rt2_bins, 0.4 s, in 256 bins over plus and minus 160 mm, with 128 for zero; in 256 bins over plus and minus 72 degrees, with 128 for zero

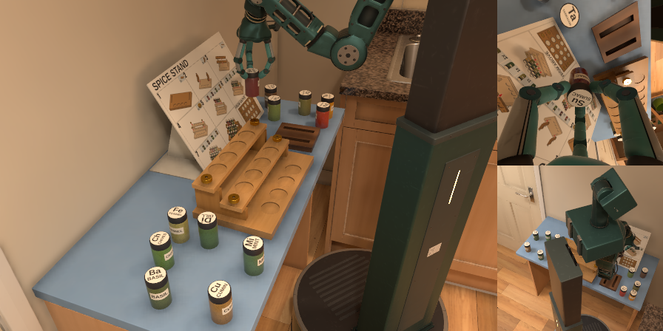R 364 248 201, -6 11 -99, -96 28 9, 37, tips 0 -27 152, 22 13 152, -24 14 152. Base. Camera -648 801 680, 73 -38 -57, -48 -88 -3

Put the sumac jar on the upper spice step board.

0 71 178 127 128 128 142 218 128 128 128 128 128 128 128 128 128 128 128 128
